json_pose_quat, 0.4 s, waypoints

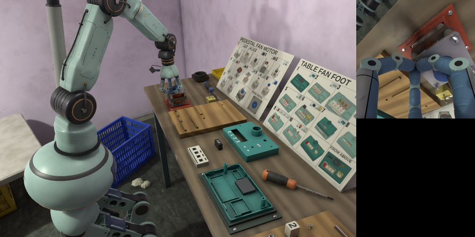R 374 244 83, 0 0 -100, 94 35 0, 5, tips 0 -11 133, 9 5 133, -9 4 133. Base. Camera 107 -934 633, 20 84 -50, 95 -29 -9
{"arm": {"position": [0.374, 0.244, 0.083], "rotation": [0.001, -0.568, -0.823, 0.000], "gripper": 0.005, "thumb": [0.000, -0.011, 0.133], "index": [0.009, 0.005, 0.133], "middle": [-0.009, 0.004, 0.133]}, "base": [0.000, 0.000, 0.000]}

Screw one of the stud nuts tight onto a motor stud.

{"arm": {"position": [0.374, 0.245, 0.082], "rotation": [0.001, -0.226, -0.974, 0.000], "gripper": 0.008, "thumb": [0.000, -0.012, 0.133], "middle": [-0.009, 0.005, 0.133]}}
